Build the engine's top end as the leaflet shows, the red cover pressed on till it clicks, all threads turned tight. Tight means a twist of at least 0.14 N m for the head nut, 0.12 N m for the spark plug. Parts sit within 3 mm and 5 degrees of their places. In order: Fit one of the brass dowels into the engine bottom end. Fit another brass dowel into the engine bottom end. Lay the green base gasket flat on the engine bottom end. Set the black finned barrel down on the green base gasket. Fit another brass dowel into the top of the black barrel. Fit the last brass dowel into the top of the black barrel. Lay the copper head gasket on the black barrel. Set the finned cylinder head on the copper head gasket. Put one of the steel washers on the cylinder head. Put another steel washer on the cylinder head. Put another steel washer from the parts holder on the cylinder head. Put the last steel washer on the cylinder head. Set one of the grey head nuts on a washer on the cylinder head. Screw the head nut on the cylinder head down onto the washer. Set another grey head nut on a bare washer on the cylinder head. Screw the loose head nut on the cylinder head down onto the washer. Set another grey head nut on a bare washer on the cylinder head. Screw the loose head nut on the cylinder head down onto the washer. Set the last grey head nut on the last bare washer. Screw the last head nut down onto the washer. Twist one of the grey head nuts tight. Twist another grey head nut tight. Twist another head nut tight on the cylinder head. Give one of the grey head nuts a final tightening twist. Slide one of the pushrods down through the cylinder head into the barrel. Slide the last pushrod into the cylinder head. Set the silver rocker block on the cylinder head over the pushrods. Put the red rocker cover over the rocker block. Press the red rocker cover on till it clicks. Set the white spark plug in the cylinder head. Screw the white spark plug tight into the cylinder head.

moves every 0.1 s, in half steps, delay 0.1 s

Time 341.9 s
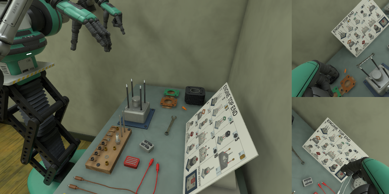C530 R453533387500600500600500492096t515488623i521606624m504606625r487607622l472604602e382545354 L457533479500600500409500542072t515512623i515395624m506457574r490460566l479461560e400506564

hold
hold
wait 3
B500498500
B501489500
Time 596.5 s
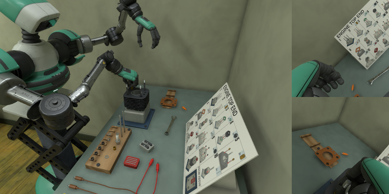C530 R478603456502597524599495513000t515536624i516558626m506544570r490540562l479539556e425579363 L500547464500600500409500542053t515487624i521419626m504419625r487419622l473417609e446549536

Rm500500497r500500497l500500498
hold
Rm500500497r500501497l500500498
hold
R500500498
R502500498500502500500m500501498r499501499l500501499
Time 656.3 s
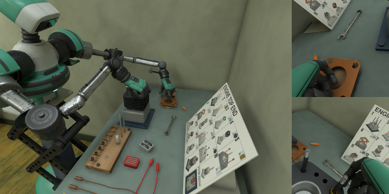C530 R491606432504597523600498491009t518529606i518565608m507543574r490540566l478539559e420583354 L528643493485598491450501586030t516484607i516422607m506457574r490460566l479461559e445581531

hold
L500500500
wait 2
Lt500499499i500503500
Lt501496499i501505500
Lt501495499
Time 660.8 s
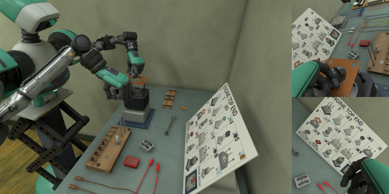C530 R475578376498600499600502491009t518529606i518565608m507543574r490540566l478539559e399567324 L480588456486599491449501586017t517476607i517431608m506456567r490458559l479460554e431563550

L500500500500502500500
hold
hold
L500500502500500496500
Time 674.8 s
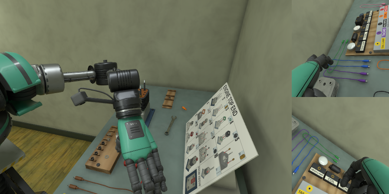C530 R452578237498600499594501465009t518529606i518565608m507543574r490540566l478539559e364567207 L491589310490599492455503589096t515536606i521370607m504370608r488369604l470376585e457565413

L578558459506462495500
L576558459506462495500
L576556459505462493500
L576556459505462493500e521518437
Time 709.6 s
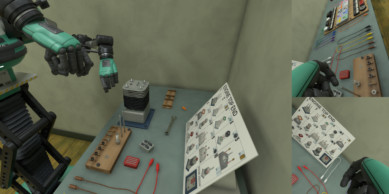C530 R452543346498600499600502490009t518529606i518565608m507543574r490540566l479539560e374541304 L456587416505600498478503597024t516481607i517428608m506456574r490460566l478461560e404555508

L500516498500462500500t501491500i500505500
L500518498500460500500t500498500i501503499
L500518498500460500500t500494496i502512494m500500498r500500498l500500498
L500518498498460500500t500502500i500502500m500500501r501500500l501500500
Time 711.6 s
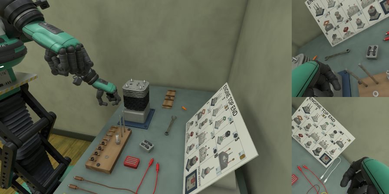C530 R452543346498600499600502490009t518529606i518565608m507543574r490540566l479539560e374541304 L457606414503600500401503490009t517470606i518436608m506456574r490460566l479461560e395577489

L503526494500460500500
L503528494500460500500
L503530492500460500500
L503532492500460500500
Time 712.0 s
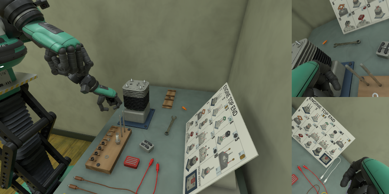C530 R452543346498600499600502490009t518529606i518565608m507543574r490540566l479539560e374541304 L457612413502600500407502462009t517470606i518436608m506456574r490460566l479461560e394581479

L505534491500460500500
L505538491498462502500
L505542489498462502500e501502452
L507544487500460500500
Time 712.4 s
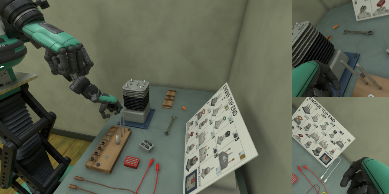C530 R452543346498600499600502490009t518529606i518565608m507543574r490540566l479539560e374541304 L458621410501600500424501435009t517470606i518436608m506456574r490460566l479461560e393583466

L507544487500460500500
L507542487500460500500
L505540489498460500500
L505538489498462500500
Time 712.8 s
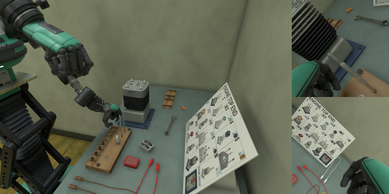C530 R452543346498600499600502490009t518529606i518565608m507543574r490540566l479539560e374541304 L460629408501600500443501418009t517470606i518436608m506456574r490460566l479461560e393583457

L503532492500466500500
L503522494500470500500e516484466
L502514498500476500500e518484482
L502506500500484500500e515488490
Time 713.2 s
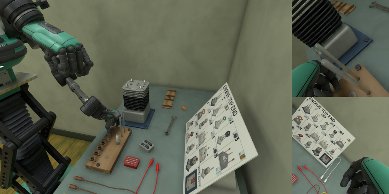C530 R452543346498600499600502490009t518529606i518565608m507543574r490540566l479539560e374541304 L460636406501600500464500407009t517470606i518436608m506456574r490460566l479461560e394580447

L500502500498492500500
hold
L500500500500500500500
hold
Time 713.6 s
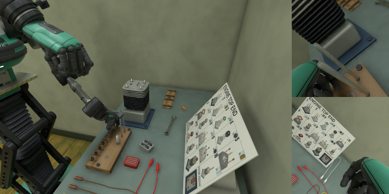C530 R452543346498600499600502490009t518529606i518565608m507543574r490540566l479539560e374541304 L460636406500600499470500405009t517470606i518436608m506456574r490460566l479461560e396579446

hold
L508510495e512492497
L513520493e521484494
L513522494e519484492
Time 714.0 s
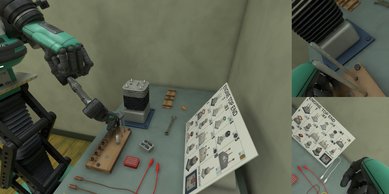C530 R452543346498600499600502490009t518529606i518565608m507543574r490540566l479539560e374541304 L461638406501600500469500405009t517470606i518436608m506456574r490460566l479461560e397578446

L508520497e511490495
L502512498e504496498
Le500500502
hold
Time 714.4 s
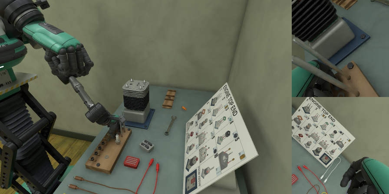C530 R452543346498600499600502490009t518529606i518565608m507543574r490540566l479539560e374541304 L463641405501600500469500405009t517470606i518436608m506456574r490460566l479461560e400576444

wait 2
L500502500
L500506500e504496502
L500506500e508494503
L500506500e508494503
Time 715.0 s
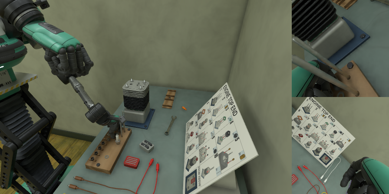C530 R452543346498600499600502490009t518529606i518565608m507543574r490540566l479539560e374541304 L463642405501600500470500405009t517470606i518436607m506456574r490460566l479461560e400576444

Le504496502
L500500500i499499501
hold
hold
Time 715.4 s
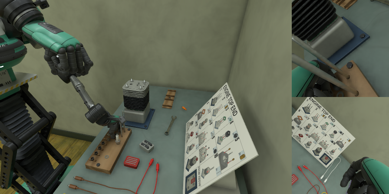C530 R452543346498600499600502490009t518529606i518565608m507543574r490540566l479539560e374541304 L463642405501600500470500405009t517470606i518436607m506456574r490460566l479461560e402575445

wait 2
Li499499501
L498500502
hold
L498500504i499499501
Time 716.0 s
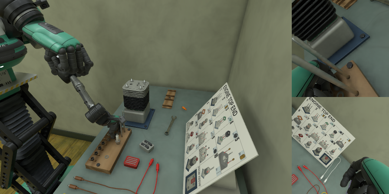C530 R452543346498600499600502490009t518529606i518565608m507543574r490540566l479539560e374541304 L463642405501600500469500405009t517470606i518436608m506456574r490460566l479461560e401575445

hold
hold
hold
Lt500495500i500505500
hold
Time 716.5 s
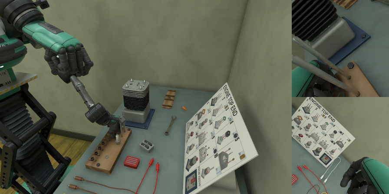C530 R452543346498600499600502490009t518529606i518565608m507543574r490540566l479539560e374541304 L463642405501600500470500405009t517470606i518436608m506456574r490460566l479461560e401575445

Li501505500
Li501505500
Lt500503500i500501500
Lt500500499i500503499m500500499r500500499l500500499
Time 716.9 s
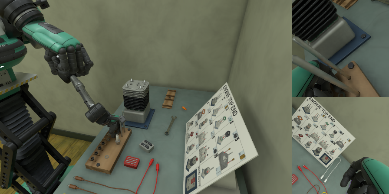C530 R452543346498600499600502490009t518529606i518565608m507543574r490540566l479539560e374541304 L463642406501600500470500405003t517466607i518441608m506456574r490460566l479461560e401575445

Lt500498498i500502498m500500497r500500497l500500497
Lt501496498i501504498l501500497
Lm500500497r500500497
L500502500m500500497r500500497l501499498
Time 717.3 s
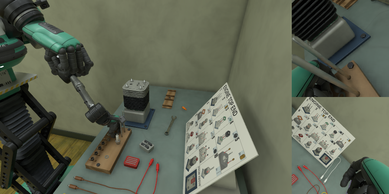C530 R452543346498600499600502490009t518529606i518565608m507543574r490540566l479539560e374541304 L463642405501600500470500405003t518467606i518441607m506456571r490460563l479461557e401575445

Lt500497499m500500497l500500498
Lm500500497r500500497l500500498
Lm500500497r500500497l500500498
hold
Lm500500497r500499498l500499498
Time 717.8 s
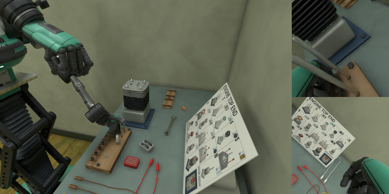C530 R452543346498600499600502490009t518529606i518565608m507543574r490540566l479539560e374541304 L463642405501600500470500405003t518467606i519441607m506456567r490460560l479461554e401575445

hold
hold
L500488500m500499499r499498499l500499499
L496476502500502500500
L484464518500508500500
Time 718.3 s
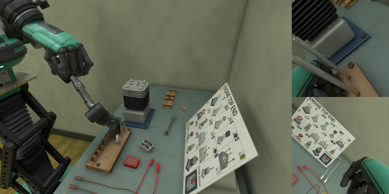C530 R452543346498600499600502490009t518529606i518565608m507543574r490540566l479539560e374541304 L462641405501600500470500405003t518467607i519442607m506456564r490459558l478459552e401575446

L468456538500516500500
L452452560500524500500
L442452573500528500500
L440452575500530502500e452522608
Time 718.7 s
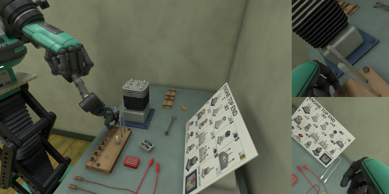C530 R452543346498600499600502490009t518529606i518565608m507543574r490540566l479539560e374541304 L457632412501600499460500408004t518467607i519442607m506455564r490458557l478459552e398580460

L448450576500528502500e422532579
L459444581500522500500e408532560
L467442586502516500500e418520555
L481436587502514500500e435508547
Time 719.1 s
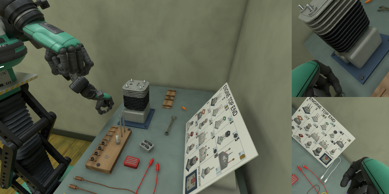C530 R452543346498600499600502490009t518529606i518565608m507543574r490540566l479539560e374541304 L446622428500600498443499418004t518467607i519442607m506455564r490458557l478459552e384586478

L497434585502510500500e450502538
L519434580502508500500e477496529
L538434572502506500500e507488525
L559438560502506500500e532484519
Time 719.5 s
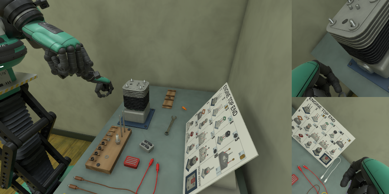C530 R452543346498600499600502490009t518529606i518565608m507543574r490540566l479539560e374541304 L445608446500600498436499423004t518467607i519442607m506455564r490458557l478459552e374586487

L574442550502506500500
L585448539502508500500
L590452532502508498500
L583458527500506498500
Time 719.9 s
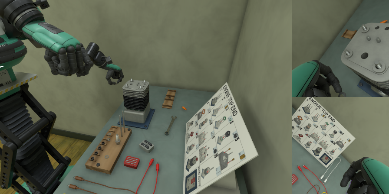C530 R452543346498600499600502490009t518529606i518565608m507543574r490540566l479539560e374541304 L460596456500600499433499426004t518467607i519442607m506455564r490458557l478459552e383582489

L571466522500504498500
L552480516
L533490510502502498500
L515498504
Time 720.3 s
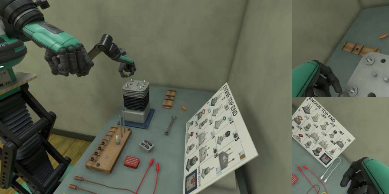C530 R452543346498600499600502490009t518529606i518565608m507543574r490540566l479539560e374541304 L475589461500600499430500428004t518467607i519442607m506455564r490458557l478459552e393578488

L504500502
hold
hold
L503500494498500498500
L506502485
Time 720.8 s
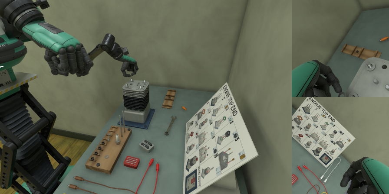C530 R452543346498600499600502490009t518529606i518565608m507543574r490540566l479539560e374541304 L477589462501600500430501429004t518467607i519442607m506455564r490458557l478459552e394577488

L506506485
L505508489500500498500
L501506494
L500504498
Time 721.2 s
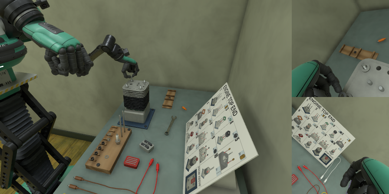C530 R452543346498600499600502490009t518529606i518565608m507543574r490540566l479539560e374541304 L478590459502600499430501429004t518467607i519442607m506455564r490458557l478459552e395578486

L500502502
L500502502
L500502502
L500502502
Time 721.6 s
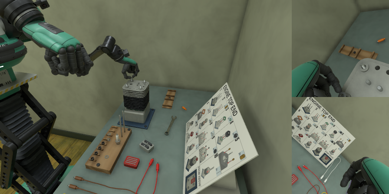C530 R452543346498600499600502490009t518529606i518565608m507543574r490540566l479539560e374541304 L478591459503600499430501429004t518467607i519442607m506455564r490458557l478459552e395578486

L500502502t500496497i500503499
L498502502
L498504500
hold
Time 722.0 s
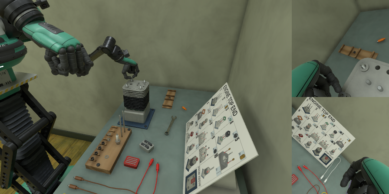C530 R452543346498600499600502490009t518529606i518565608m507543574r490540566l479539560e374541304 L478592459503600499430501429003t518466606i518441608m506455564r490458557l478459552e394578486

L500502500
Lt500499499m500500501r500500501l501500501
Li501503499m500501502r500501502l501501502
Lm500501503
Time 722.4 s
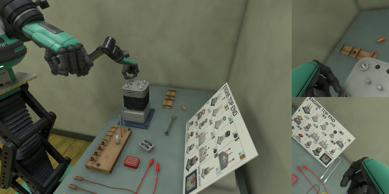C530 R452543346498600499600502490009t518529606i518565608m507543574r490540566l479539560e374541304 L478592459503600499430501429003t518466606i518441608m506455564r490458558l479459552e394578486

Lr500501502l500501502
Lt500499500m500500502
hold
hold
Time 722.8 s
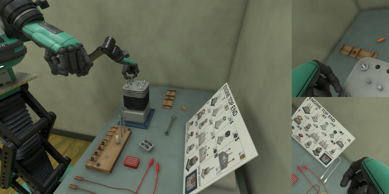C530 R452543346498600499600502490009t518529606i518565608m507543574r490540566l479539560e374541304 L478592459503600499430501429003t518466606i519441609m506456567r490459560l478460554e394578486

L498490502
L494482505
L491482507
L489490509
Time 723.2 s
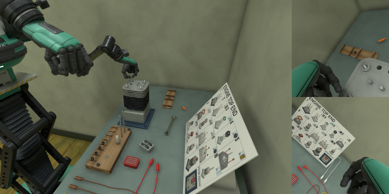C530 R452543346498600499600502490009t518529606i518565608m507543574r490540566l479539560e374541304 L478590460503600499430501429003t518466606i519441608m506456568r490459560l478460554e394578487

hold
hold
hold
L507506493498500498500e504498502
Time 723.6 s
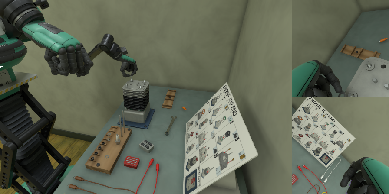C530 R452543346498600499600502490009t518529606i518565608m507543574r490540566l479539560e374541304 L476589461503600499430501429003t518466606i519441608m506456568r490459560l478460554e394578488

L512510485
L509510487498500498500
hold
L500502500
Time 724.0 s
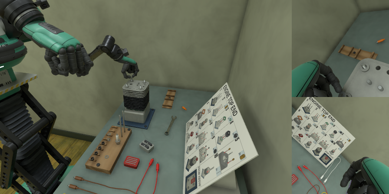C530 R452543346498600499600502490009t518529606i518565608m507543574r490540566l479539560e374541304 L478591459503600497430501429003t518466606i519441608m506456568r490459560l478460554e394578487

L498502502
L498504504
hold
L500502502
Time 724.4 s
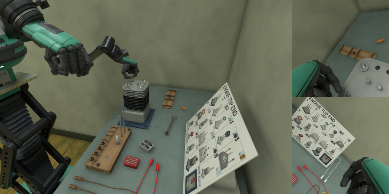C530 R452543346498600499600502490009t518529606i518565608m507543574r490540566l479539560e374541304 L478591459504600497430501429003t518466606i519441608m506456568r490459560l478460554e394578487

L500502500
L500502500
L500502500
hold
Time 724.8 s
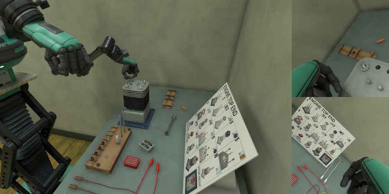C530 R452543346498600499600502490009t518529606i518565608m507543574r490540566l479539560e374541304 L478592459504600497430501429003t518466606i519441608m506456568r490459560l478460554e394578487

hold
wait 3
L500500500i500503498
L500502500
hold
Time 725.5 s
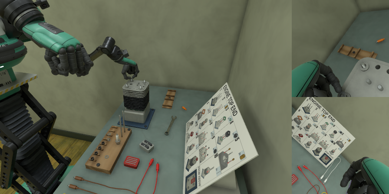C530 R452543346498600499600502490009t518529606i518565608m507543574r490540566l479539560e374541304 L478592459504600497430501429003t518467606i519441608m506456568r490459560l478460554e394578487

L498502500
hold
L500500500
hold
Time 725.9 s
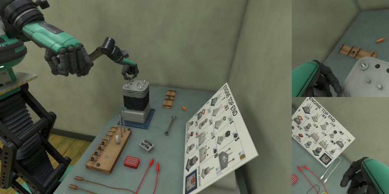C530 R452543346498600499600502490009t518529606i518565608m507543574r490540566l479539560e374541304 L478593459504600497430501429003t518467607i518442608m506456568r490459560l478460554e393578487

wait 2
L500500500
L500504500
L500506500
L498508500
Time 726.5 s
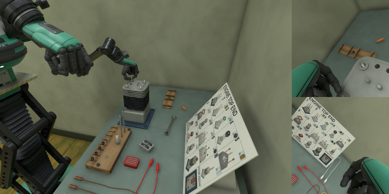C530 R452543346498600499600502490009t518529606i518565608m507543574r490540566l479539560e374541304 L478593459504600497430501429003t518467607i518442608m506456568r490459560l478460554e393578487

hold
L500502500
hold
hold
hold
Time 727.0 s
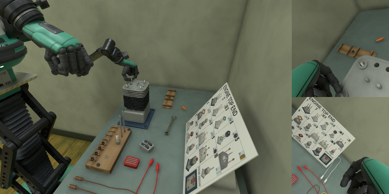C530 R452543346498600499600502490009t518529606i518565608m507543574r490540566l479539560e374541304 L478594459504600497430501429003t518467607i518442608m506456568r490459560l478460554e393579487

Lt500499499i500501499
L500496500t500501500i500501500
L500482500500502500500i500499500
L500468500500508500500t500502500i500498500
L500470498500518500500t500504500i499494500m500500501r500500501l500500501
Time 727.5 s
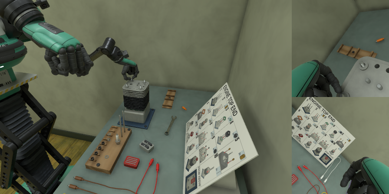C530 R452543346498600499600502490009t518529606i518565608m507543574r490540566l479539560e374541304 L478592459504600497429501430004t518468606i518441608m506456568r490459560l478460554e393579487

L500480496500530500500t500503500m500500502r500501503l501501502
L501488494502536500500m500500505r500501504l501501503
L501490494502536500500m500500505r500501503
L501490494500536502500r500500502l500500502
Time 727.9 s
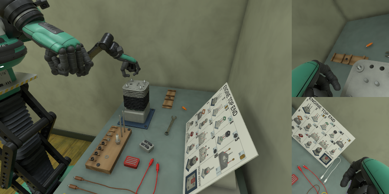C530 R452543346498600499600502490009t518529606i518565608m507543574r490540566l479539560e374541304 L479588458503600497416501446010t518471606i518436608m506456571r490460563l479461557e393577491

L501490494500538502500m500500502r500500502l500500502
L503488492502538500500
L503488492502536500500
L505486491500536500500
